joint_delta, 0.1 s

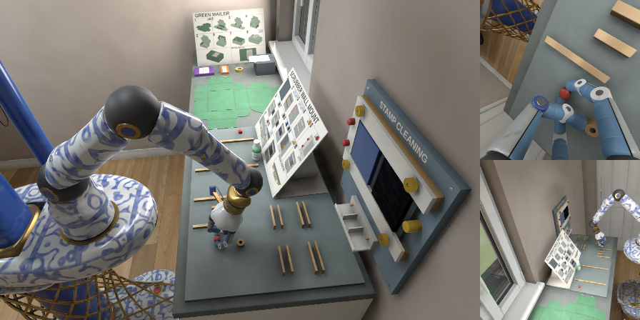R joints 21 44 20 107 -17 58 10, 404 -37 33, -42 0 -91, 91 0 -42, 28, tips 0 28 102, 17 9 148, -16 9 148. Torso joints 590. Base. Camera 470 -552 801, 3 74 -67, 100 -8 -4

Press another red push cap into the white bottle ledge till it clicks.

R513460510521512493493498t500500499i498500500m501500500 B500500500
